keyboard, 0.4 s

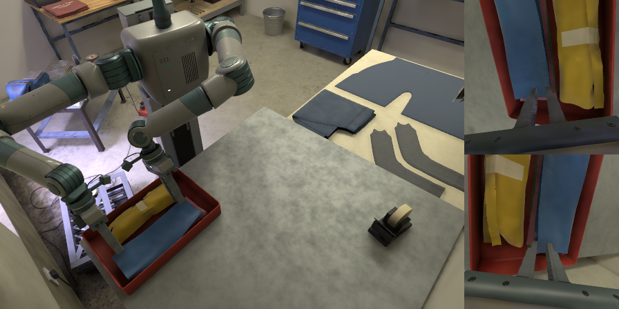R -392 826 402, 30 91 -30, 65 -42 -63, 20. L -226 827 573, 31 90 -29, -65 43 63, 20. Base. Camera 887, -4 73 68, 100 5 0

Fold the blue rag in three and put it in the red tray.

R> a1 r19 w3 i3 j3 L> a2 r19 w3 i4 j4 z3
